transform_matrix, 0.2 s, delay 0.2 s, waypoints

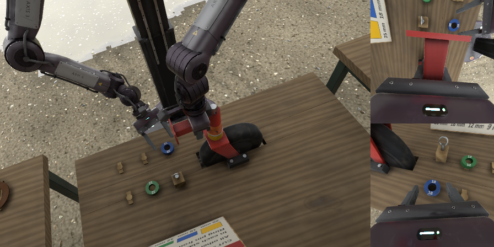R 365 -154 779, 70 20 -68, 28 -96 0, 70. L 477 -40 941, 1 -3 -100, -100 6 -1, 30. Base. Camera 858 -140 1614, -53 10 -84, 38 92 -13
right matrix: 0.653 0.281 0.704 0.365 0.193 -0.960 0.205 -0.154 0.733 0.002 -0.681 0.779; gripper: 0.070
left matrix: -0.058 -0.998 0.006 0.477 -0.998 0.058 -0.033 -0.040 0.033 -0.008 -0.999 0.941; gripper: 0.030
base: 0.000 0.000 0.000

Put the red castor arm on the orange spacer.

right matrix: 0.657 0.278 0.701 0.365 0.185 -0.960 0.208 -0.154 0.731 -0.007 -0.683 0.779
left matrix: -0.066 -0.998 0.011 0.478 -0.997 0.066 0.027 -0.038 -0.027 -0.009 -1.000 0.940; gripper: 0.025
